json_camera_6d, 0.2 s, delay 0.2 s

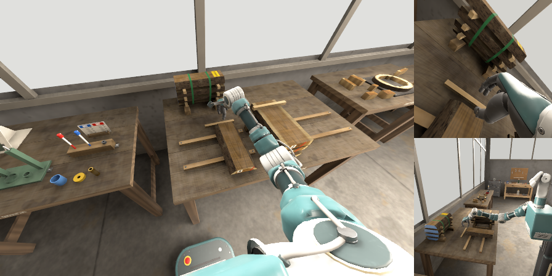R 88 -137 813, 8 59 80, -27 -76 59, 35, tips 15 22 124, 24 72 125, 7 72 126, -10 40 66, -22 39 60. Base. Head -15 50. Camera 647, 0 -64 -77
{"arm": {"position": [0.088, -0.137, 0.813], "rotation": [-0.958, 0.267, -0.101, -0.274, -0.759, 0.591], "gripper": 0.035, "thumb": [0.015, 0.022, 0.124], "index": [0.024, 0.072, 0.125], "middle": [0.007, 0.072, 0.126], "ring": [-0.010, 0.040, 0.066], "little": [-0.022, 0.039, 0.060]}, "base": [0.000, 0.000, 0.000], "head": [-0.263, 0.872]}

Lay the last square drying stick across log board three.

{"arm": {"position": [0.016, -0.112, 0.852], "rotation": [-0.964, 0.223, -0.147, -0.266, -0.762, 0.590], "gripper": 0.035, "thumb": [0.015, 0.022, 0.124], "index": [0.024, 0.072, 0.125], "middle": [0.007, 0.071, 0.126], "ring": [-0.010, 0.041, 0.066], "little": [-0.021, 0.039, 0.060]}, "base": [0.000, 0.000, 0.000], "head": [-0.261, 0.872]}
